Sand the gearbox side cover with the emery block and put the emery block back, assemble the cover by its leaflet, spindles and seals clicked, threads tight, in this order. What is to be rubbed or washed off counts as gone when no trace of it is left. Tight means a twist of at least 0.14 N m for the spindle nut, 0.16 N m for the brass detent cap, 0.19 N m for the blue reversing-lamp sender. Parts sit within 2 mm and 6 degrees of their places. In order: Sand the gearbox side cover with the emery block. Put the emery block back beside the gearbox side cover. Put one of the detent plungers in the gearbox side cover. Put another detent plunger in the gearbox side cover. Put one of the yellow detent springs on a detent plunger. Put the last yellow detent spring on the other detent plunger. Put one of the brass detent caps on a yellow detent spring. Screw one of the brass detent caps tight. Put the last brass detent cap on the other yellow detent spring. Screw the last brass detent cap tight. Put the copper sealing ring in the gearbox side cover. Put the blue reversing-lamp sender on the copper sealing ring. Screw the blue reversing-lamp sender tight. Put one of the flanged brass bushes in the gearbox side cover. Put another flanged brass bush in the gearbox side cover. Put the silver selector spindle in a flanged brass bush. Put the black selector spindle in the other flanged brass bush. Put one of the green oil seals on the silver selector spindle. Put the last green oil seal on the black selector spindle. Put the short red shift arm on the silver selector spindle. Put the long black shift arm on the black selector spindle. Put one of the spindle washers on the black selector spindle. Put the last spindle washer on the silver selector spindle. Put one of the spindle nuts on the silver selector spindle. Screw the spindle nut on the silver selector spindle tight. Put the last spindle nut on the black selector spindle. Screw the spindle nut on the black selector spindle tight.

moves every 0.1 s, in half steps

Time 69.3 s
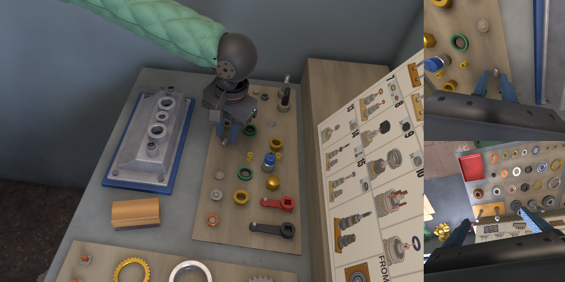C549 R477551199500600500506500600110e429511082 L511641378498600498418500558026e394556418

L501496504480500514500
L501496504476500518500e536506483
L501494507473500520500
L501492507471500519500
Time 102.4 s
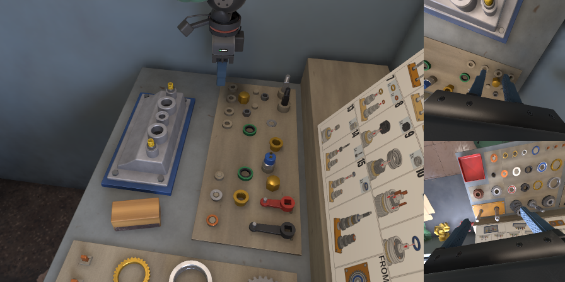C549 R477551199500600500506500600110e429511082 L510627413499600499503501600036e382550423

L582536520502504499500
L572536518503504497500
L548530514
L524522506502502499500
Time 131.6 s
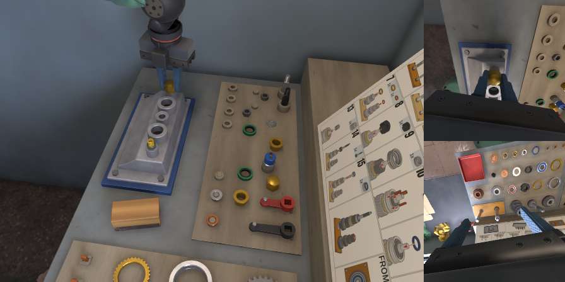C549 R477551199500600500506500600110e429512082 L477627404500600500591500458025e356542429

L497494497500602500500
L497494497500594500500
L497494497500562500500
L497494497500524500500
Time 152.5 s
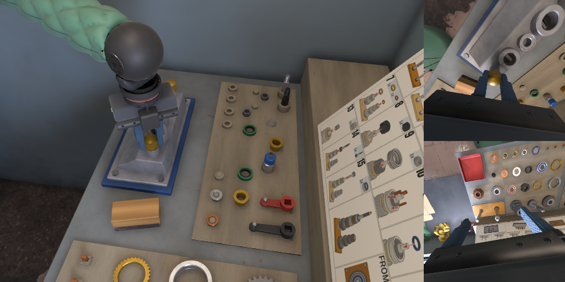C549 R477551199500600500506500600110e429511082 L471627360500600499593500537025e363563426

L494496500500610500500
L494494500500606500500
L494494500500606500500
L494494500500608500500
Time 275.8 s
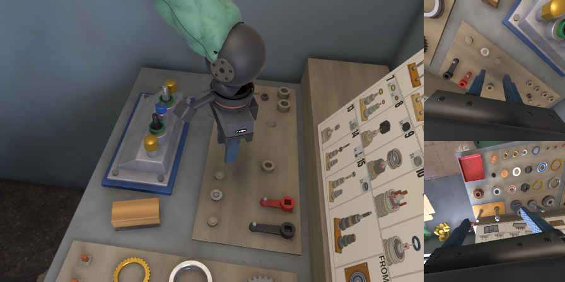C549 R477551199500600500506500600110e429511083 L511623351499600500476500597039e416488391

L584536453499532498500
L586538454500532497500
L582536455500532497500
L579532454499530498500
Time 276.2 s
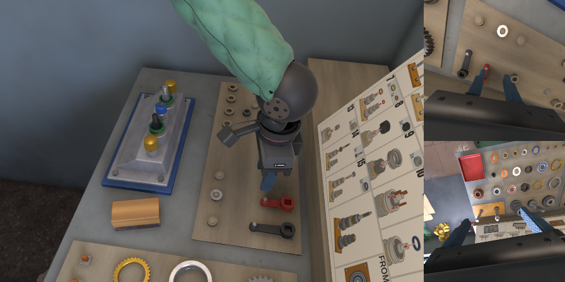C549 R477551199500600500506500600110e429511083 L527631343499600500497500600039e433498382

L573530457499528498500
L552522469500520497500
L531512481500514497500
L514502491
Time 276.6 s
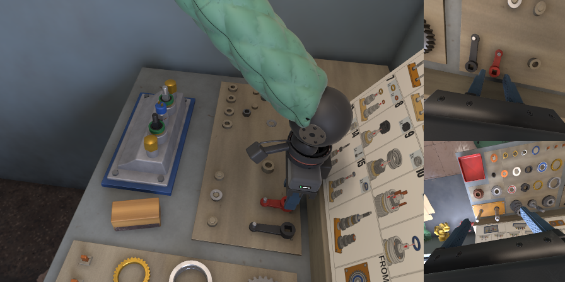C549 R477551199500600500506500600110e429511083 L540636336500600500514500599039e443506375

hold
hold
hold
hold
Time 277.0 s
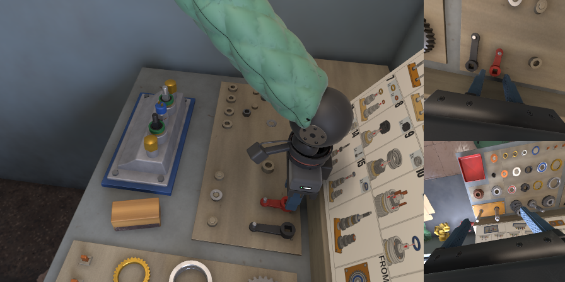C549 R477551199500600500506500600110e429511083 L540636336500600500514500599039e443506374

L499518498e525524479
L499536498e531532474
L497538500e533524467
L497528500e532514463
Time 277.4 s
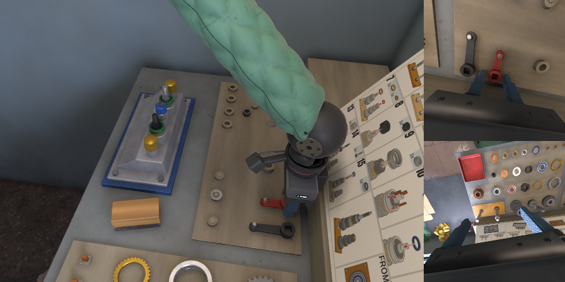C549 R477551199500600500506500600110e429511083 L540643336500600500514500599039e446508371

L499510498e525512471
L497500500
hold
hold
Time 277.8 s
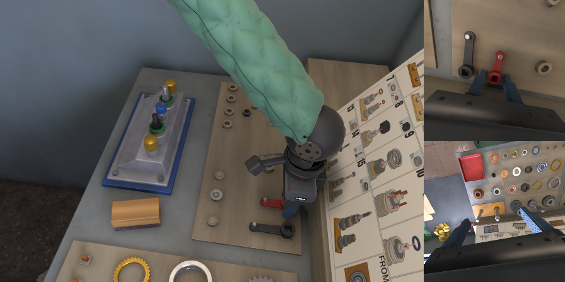C549 R477551199500600500506500600110e429511083 L540645336500600500514500599039e448507369

L499496498500500500461
hold
hold
hold
hold
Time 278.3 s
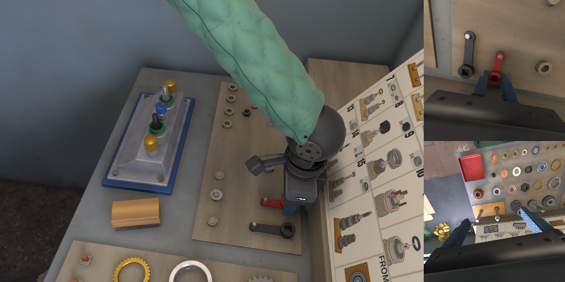C549 R477551199500600500506500600110e429511083 L541645336500600499514501599026e448507369

L496492498
L496484498
L499472498
L494460502
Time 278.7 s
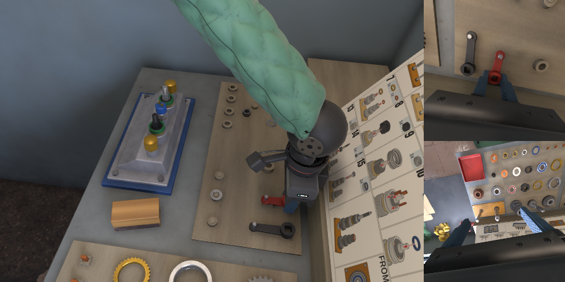C549 R477551199500600500506500600110e429511083 L541642336500600499514501599026e447506370

L474446519
L453438537
L436444554
L425452566e443476550
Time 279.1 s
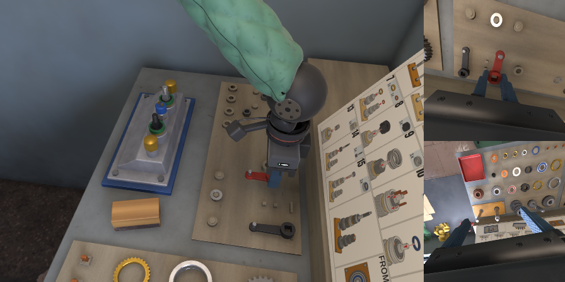C549 R477551199500600500506500600110e429511083 L530630345501600499514501599026e436498379

L420458570
L420460567
L420460567
L422458568
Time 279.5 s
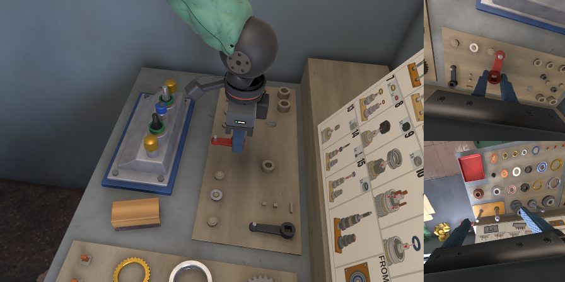C549 R477551199500600500506500600110e429511083 L513622360501600499514501599026e417492393

L420458570e426492549
L420458570
L420458570
L422460566
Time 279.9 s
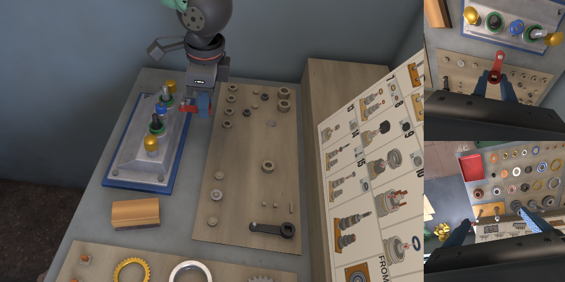C549 R477551199500600500506500600110e429511082 L498615373501600499514501599026e395490406

L425460563e422504534
L429462562e440472509
L430472559e450464500
L431480561e450480506
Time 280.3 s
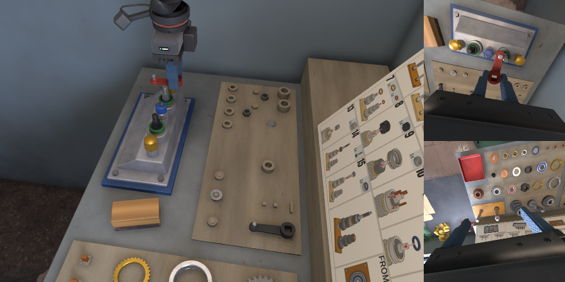C549 R477551199500600500506500600110e429511082 L483609387501600499514501599026e376486411

L446502545501502502500e463516518
L472520523e493536519
L494522508e515532511
L500508500
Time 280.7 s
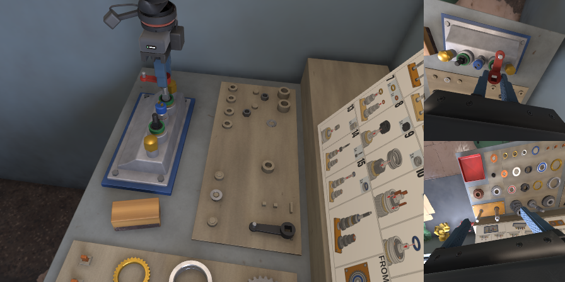C549 R477551199500600500506500600110e429511083 L476612393500600499515501599026e370490414

hold
hold
hold
hold
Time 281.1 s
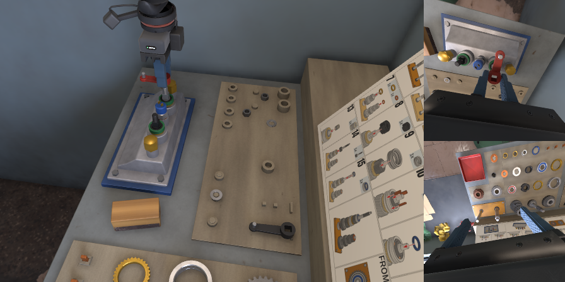C549 R477551199500600500506500600110e429511082 L476612393500600499515500599026e369490414

hold
hold
L497500500
L497510500502498499500
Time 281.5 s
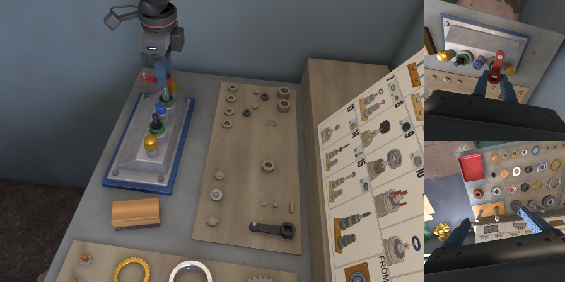C549 R477551199500600500506500600110e429511083 L476613393500600499515501599026e370490414

L496522498
L497526497500498500500
L497524500
L497520500
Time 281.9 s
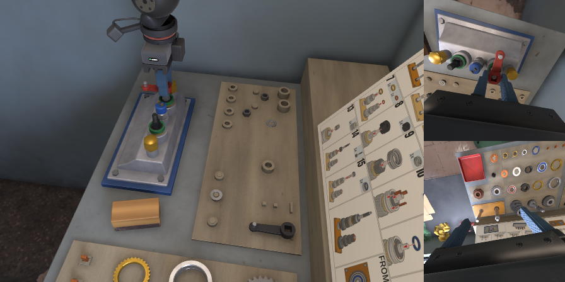C549 R477551199500600500506500600110e429511082 L476619393500600499513500599026e372493415

L496520498
L497518497
L497516497e526514499
Le522510498
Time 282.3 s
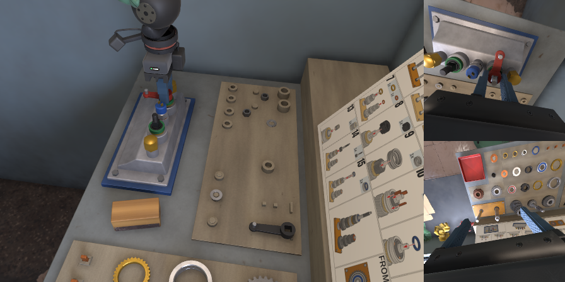C549 R477551199500600500506500600110e429511082 L476624393500600500513500599026e374495416

hold
L497498500
hold
L497498500500500500510
L497498500500500500506
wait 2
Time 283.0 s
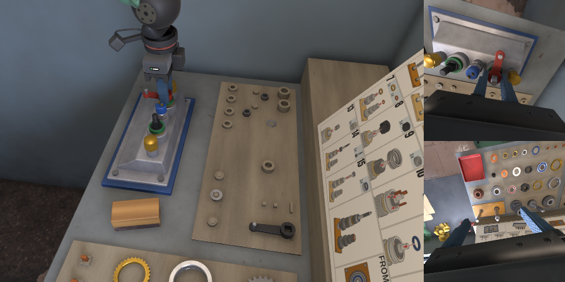C549 R477551199500600500506500600110e429511083 L476624393500600499513501599026e374496416

hold
hold
L497496497
hold
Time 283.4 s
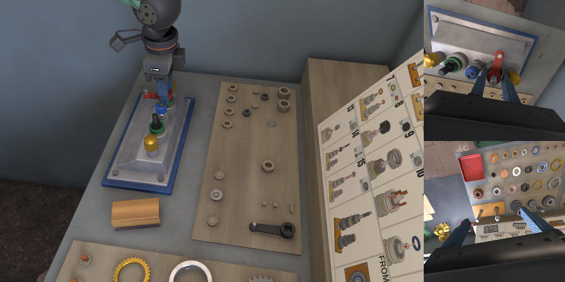C549 R477551199500600500506500600110e429511083 L476624393500600499513501599032e374496416

hold
hold
hold
L497472500
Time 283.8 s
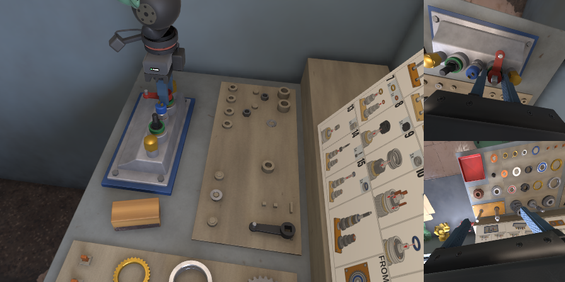C549 R477551199500600500506500600110e429511082 L476624393500600499513501599032e374496416

L499446496
L510428484e508476488
L523432468e522482486
L538464449e540526501
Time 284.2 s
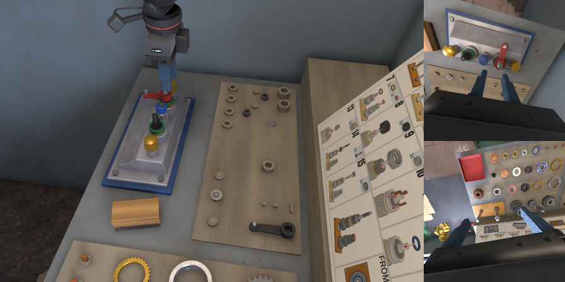C549 R476551199500600500506500600110e429511082 L480610388500600500513500599032e372490414

L549502440e553566513
L554522439500500500500e574556501
L552524438e590514474
L554522431
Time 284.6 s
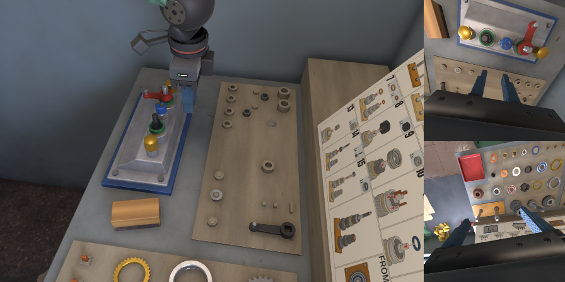C549 R477551200500600500506500600110e429511083 L492615375500600500513500599032e385498413

L559522421
L561524417
L562526419
L562528425
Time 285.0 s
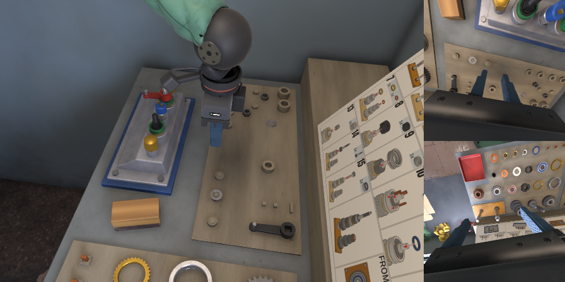C549 R477551198500600500506500600110e429511082 L504621360500600500513500599032e406495402

L563528426
L564528423
L564524423
L562524422
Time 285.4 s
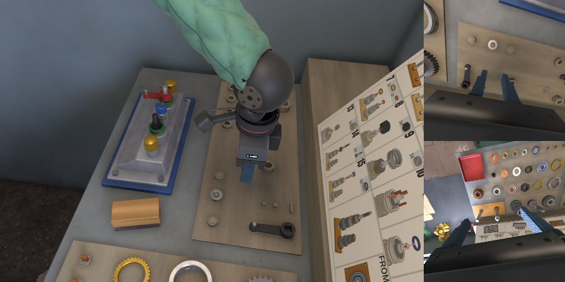C549 R477551199500600500506500600110e429511083 L521628342500600500513500599032e425496388

L564526420
L562526425
L557524428499502498500
L549520438
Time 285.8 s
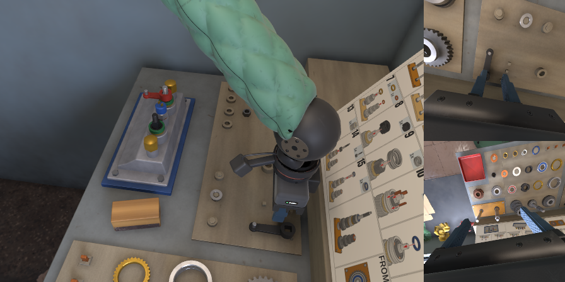C549 R477551199500600500506500600110e429511083 L533634328500600500514500599032e442501374

L535512458e552524443
L519504473e536518459
L507498489502500499500e522520479
hold
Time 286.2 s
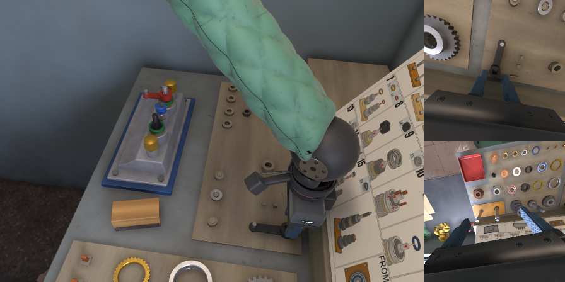C549 R477551199500600500506500600110e429511083 L538636321500600500514500599032e447503367

L497496500
hold
hold
hold
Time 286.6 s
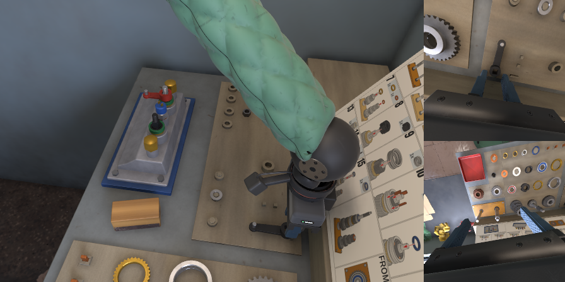C549 R477551199500600500506500600110e429511083 L538637321500600500514500599032e447503367

hold
L499496498500500500505
hold
L497496500
hold
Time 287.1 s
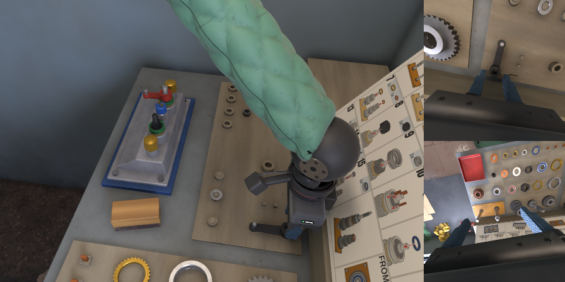C549 R477551199500600500506500600110e429511083 L538637321500600500514500599037e447503367

hold
L499512498
L498532501
L498538501e528532477
L498532501e529518466
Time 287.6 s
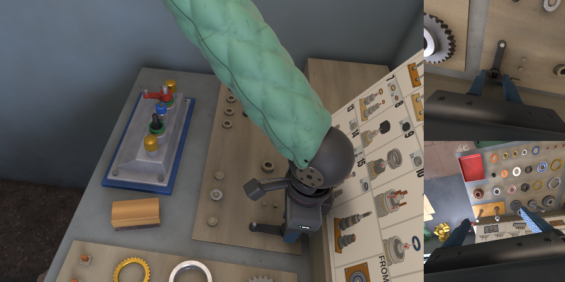C549 R477551199500600500506500600110e429511083 L538643322500600500514500599037e449506366

L499514498e522512471
hold
hold
L497496500
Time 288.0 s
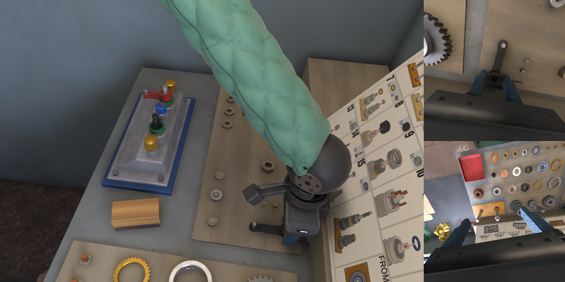C549 R477551199500600500506500600110e429511083 L538645321500600500514500599037e451505363

L498498501500500500463
hold
L499496498
hold
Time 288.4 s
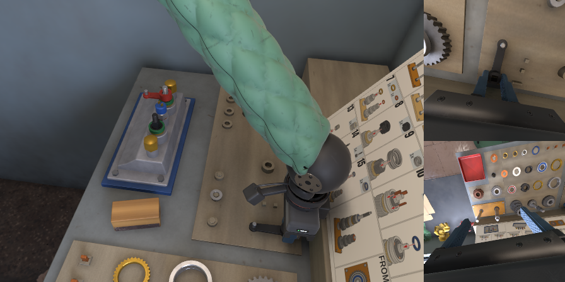C549 R477551199500600500506500600110e429511083 L539645322500600500514500599026e451506363

hold
L497492500
L497486500
L497474500
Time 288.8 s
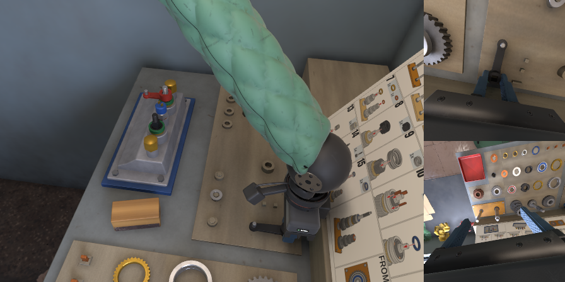C549 R477551199500600500506500600110e429511083 L539644322500600500514500599026e451505364

L494464500
L474456516
L446454538
L426452555
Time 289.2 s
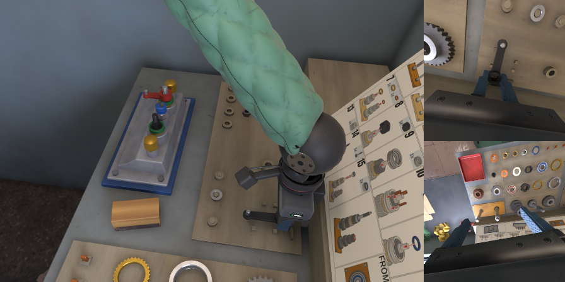C549 R477551199500600500506500600110e429511083 L535637324500600500514500599026e444499369

L418450561e443468553
L417448559
L417448559
L418450561
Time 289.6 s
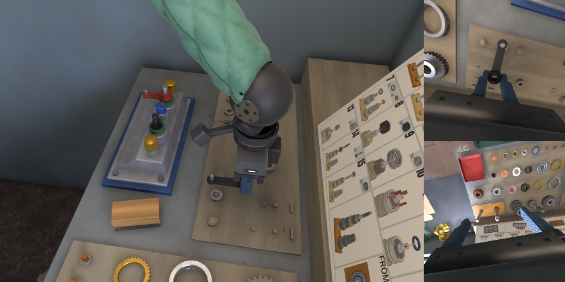C549 R477551199500600500506500600110e429511083 L516626339501600499514501599026e427490383

L418450561
L415450561e419482553
L415450561e418484548
L416448562
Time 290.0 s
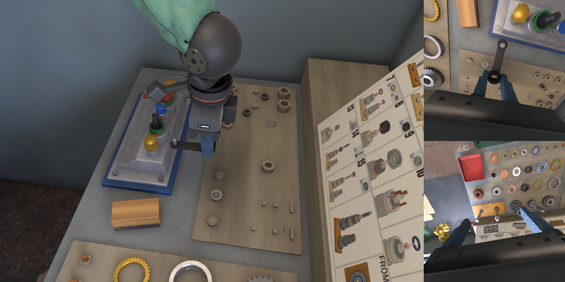C549 R477551199500600500506500600110e429511083 L498616352501600499514501599026e405485397

L418448561
L420450560e408498543
L424452556e425472516
L430472551e441478510
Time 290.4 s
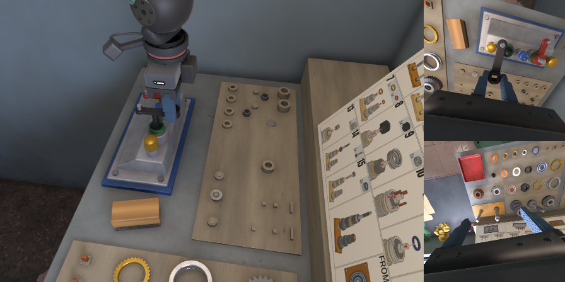C549 R477551199500600500506500600110e429511082 L481607365501600499514501599026e382482407

L439500543e456504519
L458524530
L482532515
L495524504
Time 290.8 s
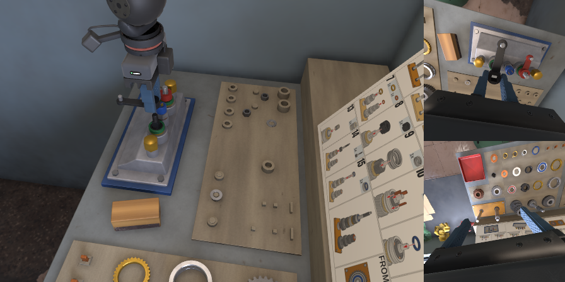C549 R477551199500600500506500600110e429511083 L473611371500600499514501599026e375484410

hold
hold
hold
hold
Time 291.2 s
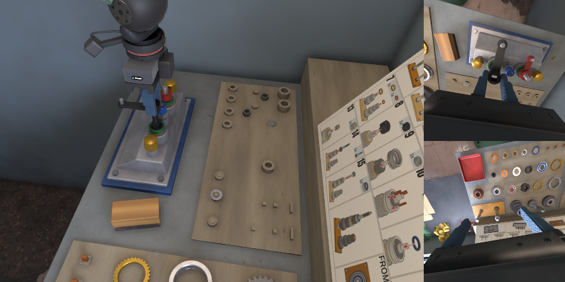C549 R477551199500600500506500600110e429511082 L473612371500600500514500599026e375484410

hold
hold
L499512498500502500500
L499524496
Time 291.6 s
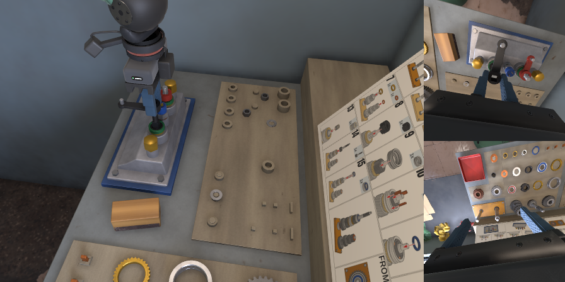C549 R477551199500600500506500600110e429511083 L473613371500600500515500599026e376485411

L497528497
L496524498
L496520498e527514498
L496520498e529514497
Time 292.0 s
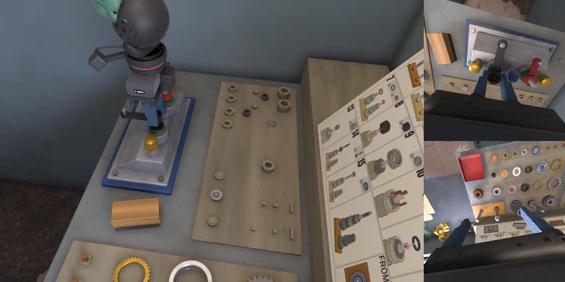C549 R477551199500600500506500600110e429511082 L473620371500600500515500599026e379488411

L497520497502502499500e527516498
L499516498e523516499
L497508500500500500500e520512499
hold
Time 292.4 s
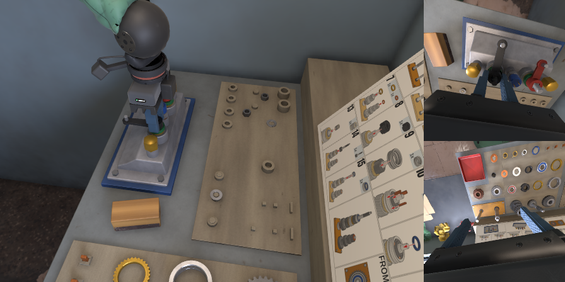C549 R477551199500600500506500600110e429511083 L473624371500600500516500599026e381490411

hold
hold
L496496498500500500510
L497496497500500500506
hold
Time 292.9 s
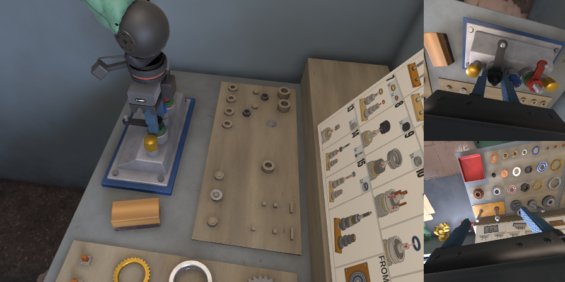C549 R477551199500600500506500600110e429511083 L473624371500600500516500599029e381490411

hold
L497496500
hold
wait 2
L499472498
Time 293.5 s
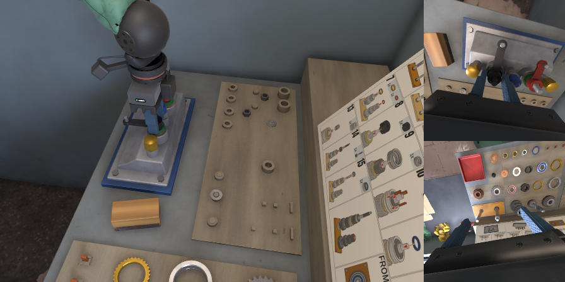C549 R477551199500600500506500600110e429511083 L473623371500600500516500599032e381490411

L497446497
L496422498e481472493
L500416494e485470489
L523446475500496500500e527482482
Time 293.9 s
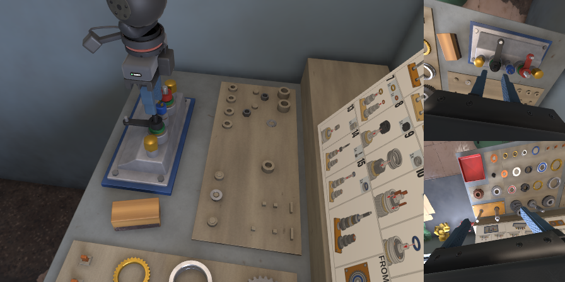C549 R476551199500600500506500600110e429511082 L474608370501600500515500599032e375483410

L545496454500492500500
L556536445501490502500
L557552447500490500500
L556556445499490498500e612514453
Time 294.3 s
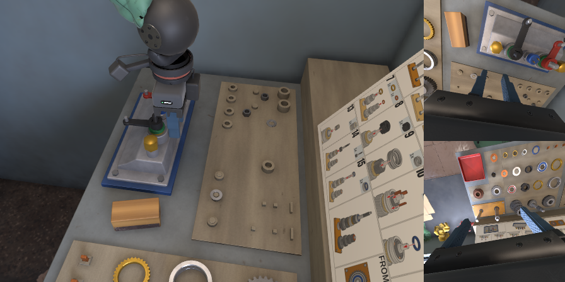C549 R477551199500600500506500600110e430511083 L486616359500600500508500600032e392484404

L553556445499490498500e614518446
L553556442499490498500
L555556444500490497500
L551556449500490497500
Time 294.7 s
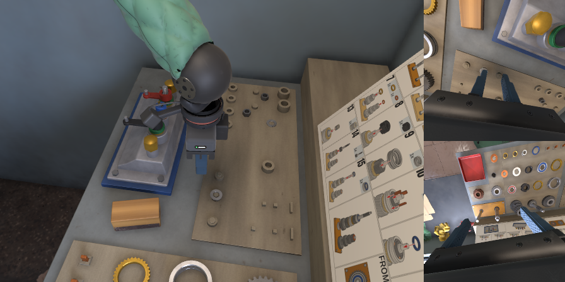C549 R477551199500600500506500600110e429511083 L498629347500600500501500600032e413487393

L547554453500492500500
L531544469
L514530486499498498500
L503512495
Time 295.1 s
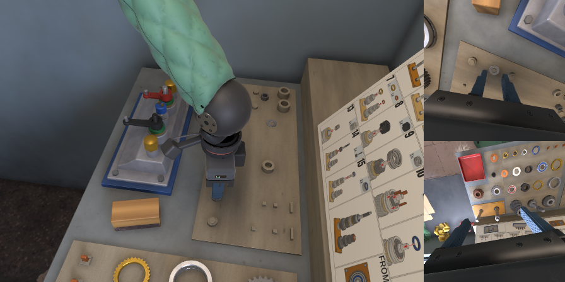C549 R477551199500600500506500600110e429511083 L505638342499600500497500600032e426492386

hold
hold
hold
L499498498
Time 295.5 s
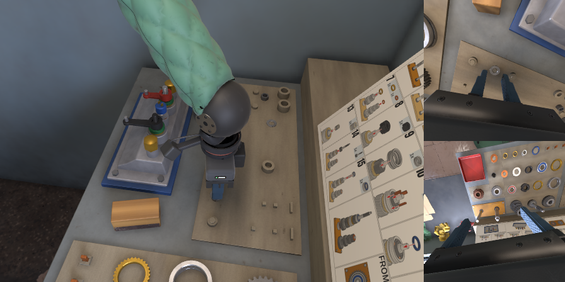C549 R477551199500600500506500600110e429511083 L505638341500600499497501600032e426492385

hold
L497496500
hold
hold
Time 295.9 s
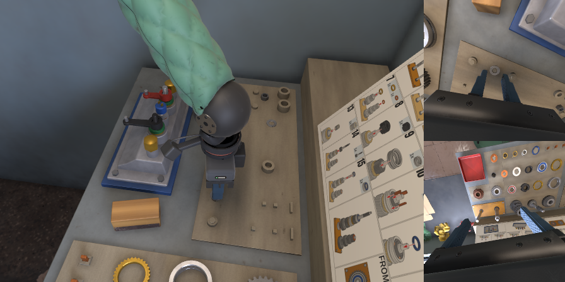C549 R477551199500600500506500600110e429511083 L505638342500600499497501600032e426492386

hold
L497504500502492499500
L497512500502484499500
L499518498500480500500
